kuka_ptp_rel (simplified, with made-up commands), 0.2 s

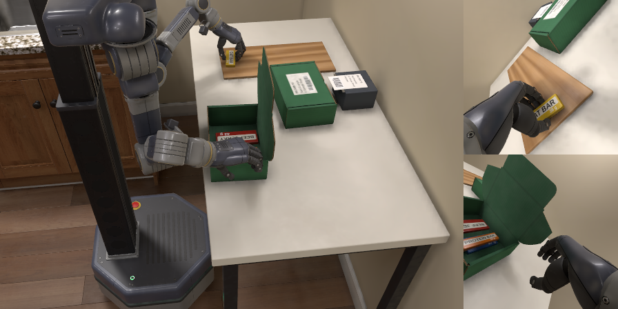R joints 68 11 5 121 64 -113 -56, 318 -373 154, 32 10 -94, 88 33 33, 45, tips 15 17 125, 21 76 125, 4 77 126, -13 77 122, -28 80 109. L joints 101 -11 -59 118 18 -87 -53, 372 320 28, 1 7 -100, -99 17 0, 32, tips 16 -23 124, 21 -70 126, 4 -70 125, -13 -69 122, -27 -67 109. Torso joints 656. Base. Camera 205 -1135 973, 8 70 -71, 99 -12 0

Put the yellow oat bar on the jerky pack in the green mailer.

R: PTP_REL {A1 0.01, A2 -0.02, A3 0.01, A4 0.05, A5 0.02, A6 -0.02, A7 0.00}
R: GRIP(45.4)
L: PTP_REL {A1 -0.09, A2 3.17, A3 -1.97, A4 1.73, A5 1.31, A6 -2.12, A7 4.05}
L: GRIP(17.5)
